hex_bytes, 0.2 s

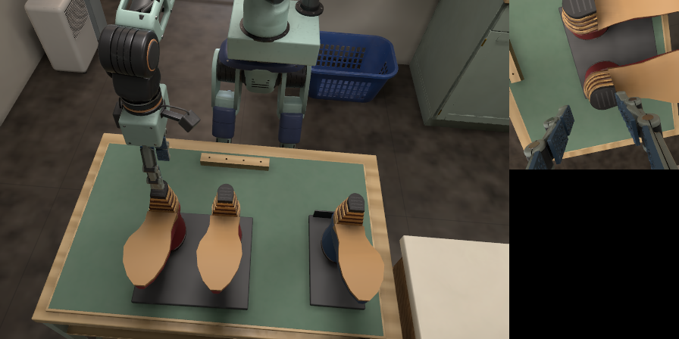R -161 637 452, 0 100 0, -4 0 -100, 59. Base. Camera 932, 4 82 58, 100 -5 0

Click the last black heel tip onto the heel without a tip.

8636E66547F77FB7FE512800800800
